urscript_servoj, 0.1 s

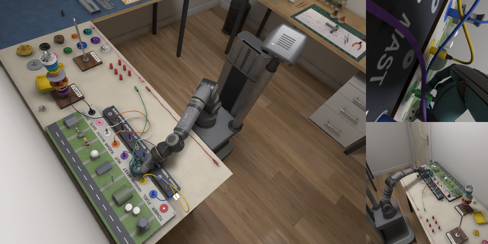R joints -5 21 17 82 -70 36 3, 645 75 49, 51 -70 -50, 80 60 -3, 1, tips 13 29 90, 17 48 91, 5 38 52. Torso joints 231. Base. Camera 805 411 987, -43 -33 -84, -75 65 13
servoj([-0.0952, 0.3583, 0.2941, 1.4301, -1.2148, 0.6196, 0.0445])
rq_move(252)
set_thumb([0.013, 0.029, 0.090])
set_index([0.017, 0.048, 0.091])
set_middle([0.005, 0.038, 0.052])
set_torso([0.231])
set_base([0.000, 0.000, 0.0000])

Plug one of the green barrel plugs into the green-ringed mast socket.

servoj([-0.0954, 0.3557, 0.2908, 1.4413, -1.2203, 0.6159, 0.0516])
rq_move(255)
set_thumb([0.015, 0.037, 0.086])
set_index([0.017, 0.039, 0.087])
